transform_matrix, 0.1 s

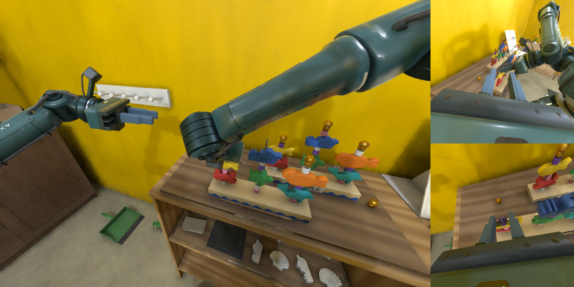R 463 -54 162, 68 -28 -67, -38 -92 0, 27. L 489 147 273, -1 -99 -16, -100 1 -1, 27. Base. Camera 119 -5 409, 86 -4 -52, -5 -100 0
right matrix: 0.622 -0.381 0.684 0.463 -0.256 -0.924 -0.282 -0.054 0.740 0.001 -0.673 0.162; gripper: 0.027
left matrix: -0.010 -1.000 -0.007 0.489 -0.156 0.008 -0.988 0.147 0.988 -0.009 -0.156 0.273; gripper: 0.027
base: 0.000 0.000 0.000

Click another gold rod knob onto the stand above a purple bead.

right matrix: 0.623 -0.381 0.683 0.457 -0.256 -0.924 -0.282 -0.050 0.739 0.001 -0.673 0.168
left matrix: 0.008 -1.000 -0.001 0.491 -0.174 0.000 -0.985 0.141 0.985 0.008 -0.174 0.268; gripper: 0.036
